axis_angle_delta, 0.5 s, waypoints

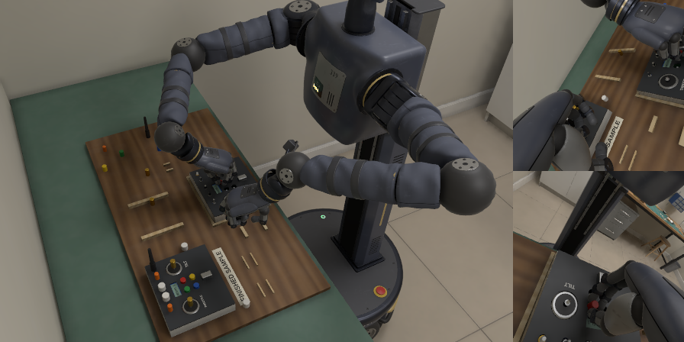R 419 -11 55, -8 -1 -100, -96 26 8, 3, tips 15 38 124, 24 58 125, 6 52 124, -10 43 56, -22 42 51. L 455 214 138, 0 0 -100, -81 59 0, 15, tips 17 -25 106, 17 -68 108, 6 -44 74, -10 -40 66, -21 -39 60. Base. Camera 764 894 1018, -32 -64 -69, -90 44 1

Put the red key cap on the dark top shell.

right position: 0.0 0.0 0.0; rotation: 0.44 0.87 -0.21 0.1; gripper: 1.1; thumb: 0.0 -0.5 0.0; index: 0.0 0.5 0.0; middle: -0.1 0.5 0.0; ring: 0.0 0.0 0.0; little: 0.1 0.0 0.0
left position: 0.0 0.0 0.0; gripper: 1.5; thumb: 0.0 0.0 0.0; index: 0.0 0.1 0.0; middle: 0.0 0.0 0.0; ring: 0.0 0.0 0.0; little: 0.0 0.0 0.0
base: 0.0 0.0 0.0
